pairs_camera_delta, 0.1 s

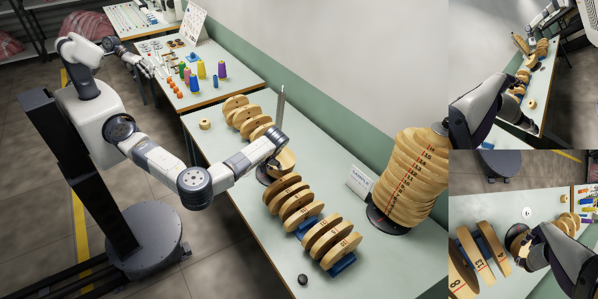R 205 76 1089, 59 53 61, -69 -6 72, 15, tips 15 25 124, 15 69 126, 7 43 74, -10 41 66, -22 39 59. L -420 -365 1382, 35 78 51, -80 -4 60, 96, tips 15 12 123, 21 -106 124, 4 -106 125, -13 -107 122, -28 -104 102. Base. Camera 998, -6 -72 -69

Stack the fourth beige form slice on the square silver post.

R: position x=+12 y=+5 z=-12 rotation rx=+4.8 ry=+0.4 rz=+7.9 grip=+1 thumb thumb_x=+0 thumb_y=+1 thumb_z=+0 index index_x=+0 index_y=+0 index_z=+0 middle middle_x=+0 middle_y=+0 middle_z=+0 ring ring_x=+0 ring_y=+0 ring_z=+0 little little_x=+0 little_y=+0 little_z=+0 | L: position x=+0 y=+0 z=+0 | base forward=+0 left=+0 turn_left=+0.0
